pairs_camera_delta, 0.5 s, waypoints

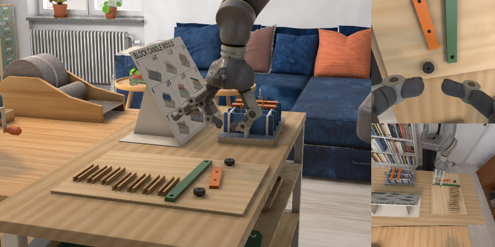R 100 10 1417, -7 95 30, -88 -20 43, 22, tips 0 -24 158, 30 125 157, 0 21 160, -30 124 157. Camera 1264, -1 -97 -26

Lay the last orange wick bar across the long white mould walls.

position x=-28 y=+63 z=-72 rotation rx=+0.2 ry=-18.8 rz=-4.0 grip=-1 thumb thumb_x=+0 thumb_y=+0 thumb_z=+0 index index_x=+0 index_y=+0 index_z=+0 middle middle_x=+0 middle_y=+0 middle_z=+0 ring ring_x=+0 ring_y=+0 ring_z=+0
